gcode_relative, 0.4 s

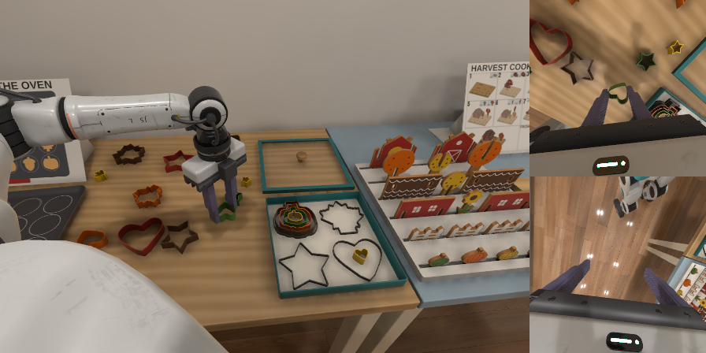R 300 -369 324, 0 0 -100, 56 83 0, 128. L 394 401 69, 1 0 -100, 100 0 1, 44. Base. Head 40 40. Camera 134 55 528, 59 49 -64, 65 -76 0

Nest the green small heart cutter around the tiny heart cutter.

T2 G91 G1 X21.3 Y-45.1 Z10.7 A0.1 B0.0 C-28.0 S36.3
